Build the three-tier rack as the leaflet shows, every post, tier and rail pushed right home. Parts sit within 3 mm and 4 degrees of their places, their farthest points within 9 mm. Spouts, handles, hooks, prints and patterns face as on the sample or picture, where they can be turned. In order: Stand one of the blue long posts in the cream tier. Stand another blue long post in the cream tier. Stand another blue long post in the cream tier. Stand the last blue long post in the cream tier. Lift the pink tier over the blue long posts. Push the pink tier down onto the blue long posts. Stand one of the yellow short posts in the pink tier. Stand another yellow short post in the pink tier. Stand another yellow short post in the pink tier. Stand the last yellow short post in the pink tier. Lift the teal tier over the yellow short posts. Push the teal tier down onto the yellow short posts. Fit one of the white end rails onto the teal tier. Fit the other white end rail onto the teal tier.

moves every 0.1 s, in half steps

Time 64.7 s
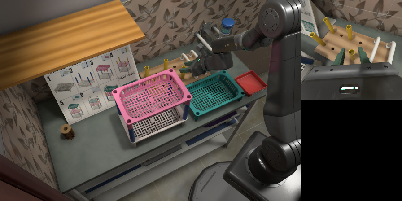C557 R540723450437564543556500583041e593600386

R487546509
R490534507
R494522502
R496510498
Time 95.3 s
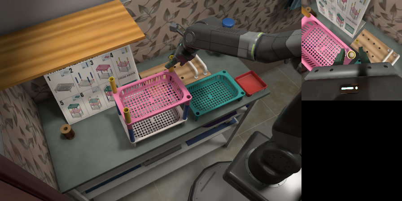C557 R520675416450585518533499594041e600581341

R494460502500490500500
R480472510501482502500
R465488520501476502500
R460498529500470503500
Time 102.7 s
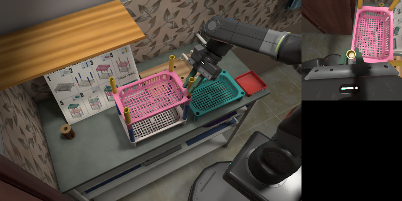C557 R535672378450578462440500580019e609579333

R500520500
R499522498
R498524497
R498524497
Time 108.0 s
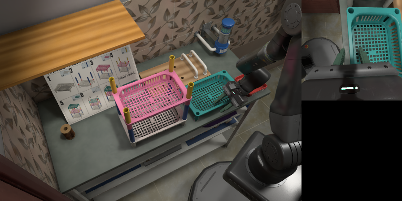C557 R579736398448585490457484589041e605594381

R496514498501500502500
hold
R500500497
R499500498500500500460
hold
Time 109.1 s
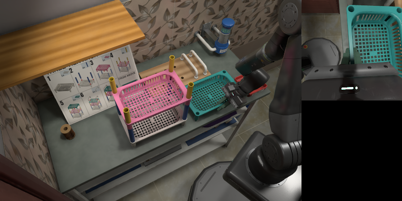C557 R579737398447584490457483589010e604596383

R499488498
R500472497
R500448497
R503428498501498502500
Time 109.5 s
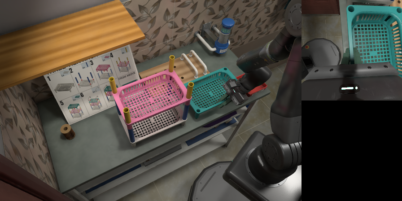C557 R579729398447584490457484589010e605592377

R505408494500496503500
R507396493498496504500
R506390491498494504500
R506390488496494505500
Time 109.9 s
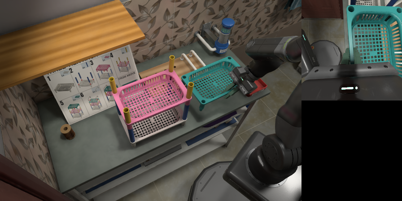C557 R581707397446583486454485587010e610583354

R508390487495494506500
R507388490494492505500
R502388489494492505500
R491392484494492505500
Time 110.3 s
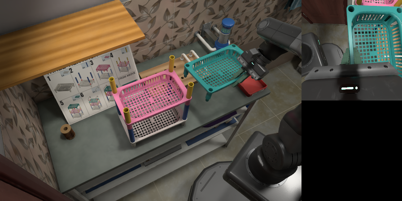C557 R582683394444580479450487586010e615579334

R474398477496492505500
R457404475496492505500
R439412470496494505500
R426424470498494504500
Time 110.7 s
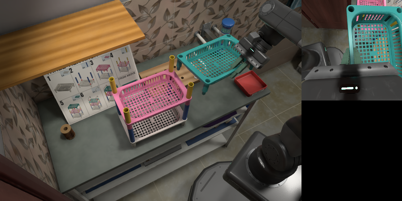C557 R571663388444578474446489583010e618579320

R415436468498496501500
R409448467499498498500
R403460469501502494500
R400470471503506493500
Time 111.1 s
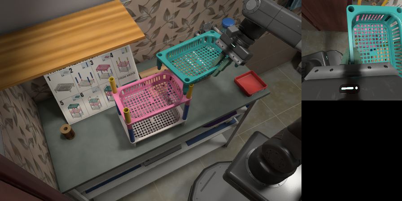C557 R554654382446580473445491583010e622580316

R397478471504508495500
R396484472505510494500
R396490472508512494500
R397494471508512497500
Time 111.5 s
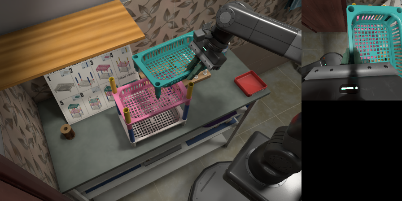C557 R530650375450584481451491587010e623579321

R410496471507510500500
R427500474508508501500
R446502480507506503500
R465502486505504504500
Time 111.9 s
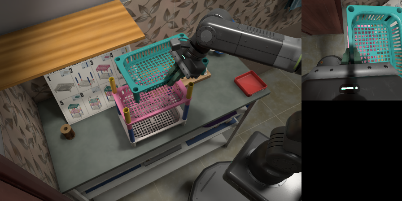C557 R515650370449585487456487589010e620579325

R484500495
hold
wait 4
R501500502
hold
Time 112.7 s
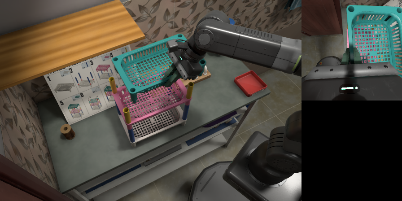C557 R514650369448585488457486589010e619579325

hold
R503498500
hold
hold
R492498496503500500500
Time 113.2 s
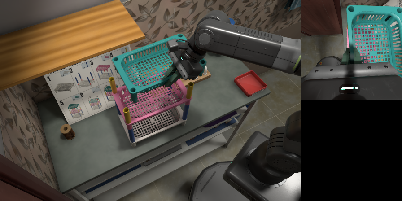C557 R514650369448585488457486589010e619579325

R480500490504502502500
R468508484
R465516483504502505500
R473518487
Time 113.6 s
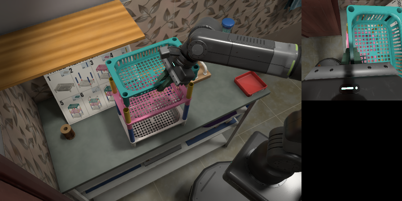C557 R507653366447584491458483589010e617579326

R490518493
R499514498
R501512502
R501512502
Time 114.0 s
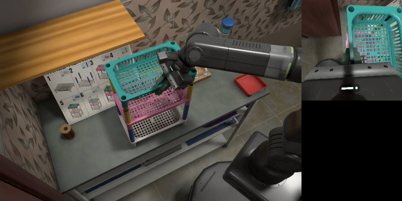C557 R506656366446584491458483589010e615579327

R503514500502502499500
R502512499
R500510500
R501506502
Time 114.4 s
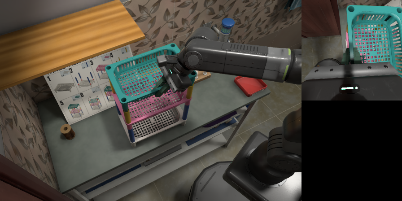C557 R506659366447584491459483590010e614579327

R503502500501500502500
R503500500
hold
hold
R500500500498500501530
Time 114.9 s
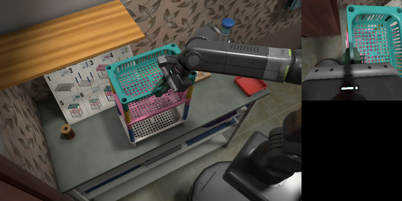C557 R506659366447584492459483590010e614579327

hold
hold
hold
hold
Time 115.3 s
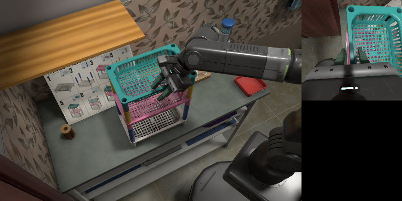C557 R506659366447584491459483590040e614579327

hold
R503498500
R504488499
R509474499
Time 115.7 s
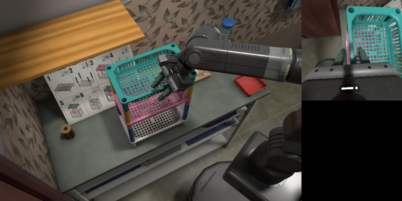C557 R507658366446584491459483590040e615579327

R513458498
R516450501500500497500
R507458510500500493500
R497474520501500487460
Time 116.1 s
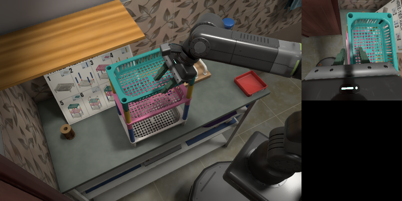C557 R509648367449586491459485590040e618579326

R484490536499502478500
R474500549497502472500
R468504558498502470500
R469506560499502471500
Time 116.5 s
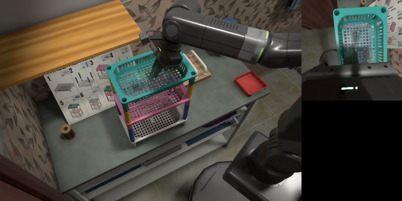C557 R503648377468594491458495590000e602580332

R474518549498502477500
R481532536498502484500
R491546519500502490500
R499552506
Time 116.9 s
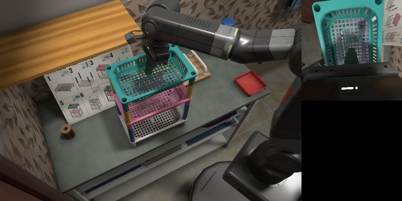C557 R499656384478597490459500591000e589583339

R503544498
R503532498
R503526498
R502524499
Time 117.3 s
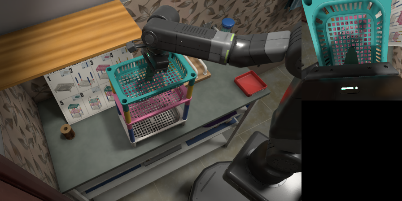C557 R500664384478597490459500591000e587584339

R502522499
R500520500
R502520499499500498500
R502526499
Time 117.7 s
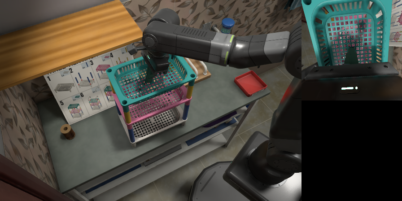C557 R500665384478597490459499591000e587584339

hold
hold
R502514499
R502500499
R502472499
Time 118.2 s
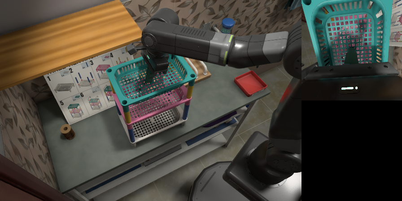C557 R500665384479597490459501591000e587584339

R503444500500500500537
R506434501500498500500
R509442506502496499500
R520454520504492499500
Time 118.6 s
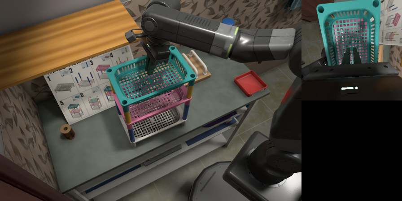C557 R501652385479597490457500590019e589583339

R534466540510484500500
R550476558514476499500
R559482568516472498500
R566490573518470497500
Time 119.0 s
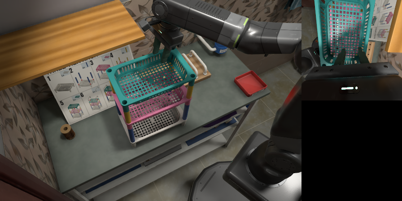C557 R511647398481598497441491580037e592582340

R569496571518468494500
R569502568517466493500
R567508568517468493500
R565516569517468493500
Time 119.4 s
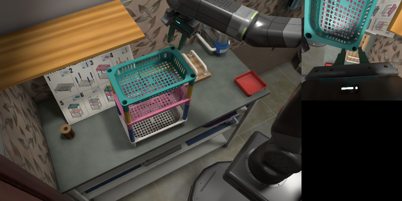C557 R526648413485599505423485562037e596582342

R563526566517468493500
R557542565517468493500
R547556565517466493500
R537570562517466493500
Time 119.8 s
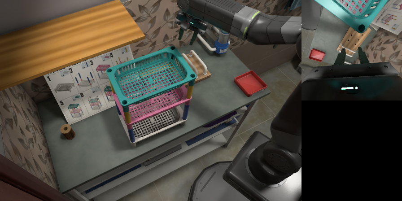C557 R537659428488598514409484539037e596582345

R528578556518468494500
R526578550518468494500
R527576547517466493500
R530576548515466494500
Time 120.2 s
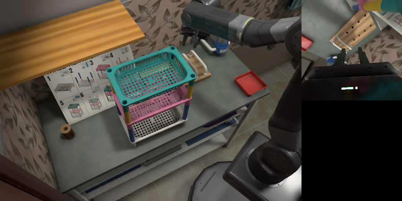C557 R543676439488597523402485513037e594584351

R529580550515468494500
R529582553515468494500
R523584555514466495500
R520586555514466495500
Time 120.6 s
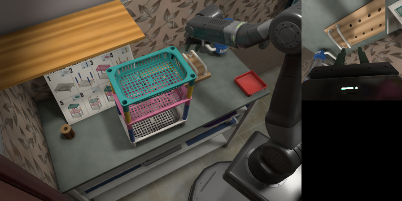C557 R548694451485595529402489487037e590588361

R517586554515466494500
R515588551515468494500
R514586547514470492500
R511578539513474493500
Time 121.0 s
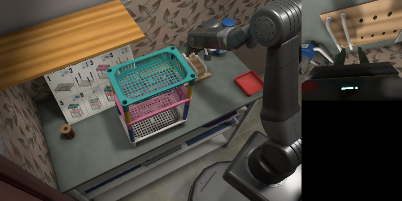C557 R551713462483592535407497463037e584596375

R507566527509480496500
R505548516505490496500
R501532509503496498500
R498514501
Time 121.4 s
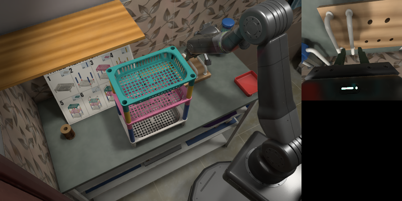C557 R552723466482591537410500456037e581602383

R500502497
hold
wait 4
R499496496
hold
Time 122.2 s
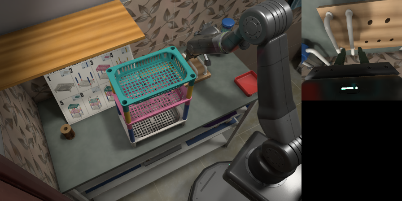C557 R552723466482591537410500456037e581602383

R500498497
hold
hold
R500510500
R498524501
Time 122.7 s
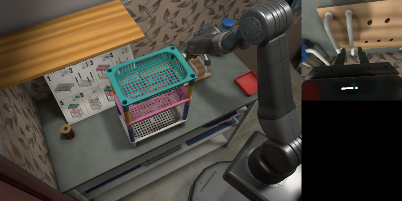C557 R552724466482591537410500456037e580603384

R496540505
R496550508
R496544505
R498530504
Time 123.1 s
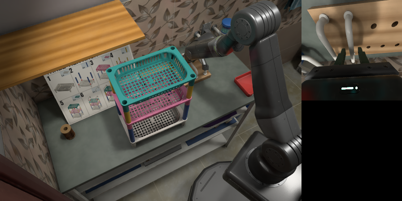C557 R551734468482591537410500456037e577608389

R500514500
hold
hold
R500498497500500500463
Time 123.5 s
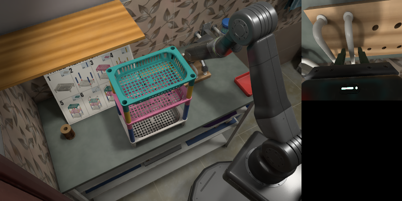C557 R551735468482591537410500456037e576610391

R500500497
R499500498
hold
hold
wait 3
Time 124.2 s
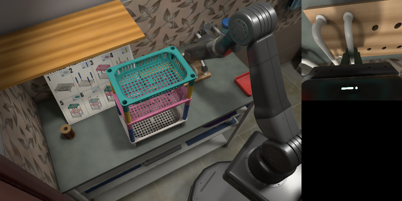C557 R550736468482591537410500456012e576610391

R502488499
R500472497
R500452497
R500434493
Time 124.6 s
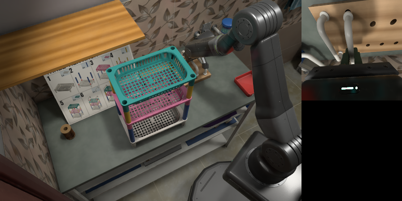C557 R550729468482591537410500456012e578607388

R497416485
R495404476
R495400466
R495402459
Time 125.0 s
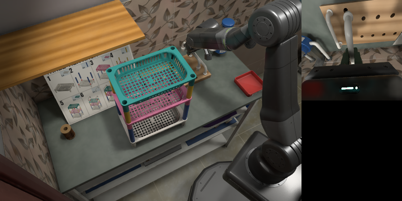C557 R549708462482591537410500456012e584597376

R493404453
R494404450
R492406449
R490408445499500498500
